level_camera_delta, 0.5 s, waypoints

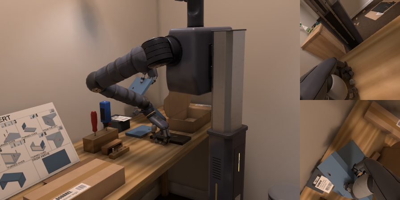R -54 306 1761, -52 65 -56, 39 76 53, 9, tips 17 36 123, 19 61 125, 5 59 125, -12 56 121, -28 58 109. L 33 554 1408, 0 100 0, -87 0 50, 31, tips 15 -24 124, 23 -69 125, 7 -69 125, -10 -40 66, -22 -39 60. Base. Camera 569, -1 23 97, 100 4 0

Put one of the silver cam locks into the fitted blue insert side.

R500499500500500500491t502536481i501479492m500487494r500497499l500500500 L500498500500500500483t500492500i500510500m500510500r500500499l500500500 B500500500
